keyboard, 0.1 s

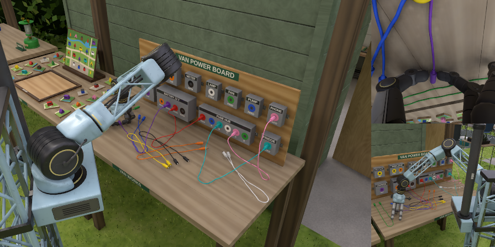R -360 981 1504, -15 97 19, -90 -6 -43, 16, tips 0 -21 157, 30 124 157, 0 18 160, -30 125 157. Base. Camera 985, 0 54 84, 100 -1 0

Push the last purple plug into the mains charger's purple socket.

> x6 thumb 0 1 0 middle 0 -1 0
